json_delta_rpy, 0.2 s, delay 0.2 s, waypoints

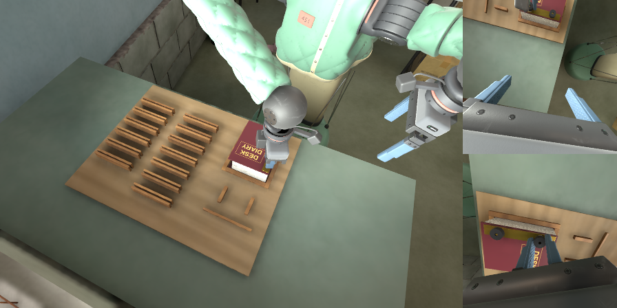R 723 149 924, 0 0 -100, 82 57 0, 22. L 605 356 1074, 5 -24 -97, -98 -19 0, 110. Base. Camera 1087 260 1530, -45 -29 -85, -57 82 2

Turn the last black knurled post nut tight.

{"right": {"position": {"x": -0.1, "y": 0.3, "z": 2.3}, "rotation": {"roll": 0.0, "pitch": 0.0, "yaw": 9.1}, "grip": 0.29}, "left": {"position": {"x": -0.2, "y": -0.2, "z": 0.0}, "rotation": {"roll": 0.3, "pitch": 0.1, "yaw": 0.5}}, "base": {"forward": 0.0, "left": -0.1, "turn_left": 0.0}}
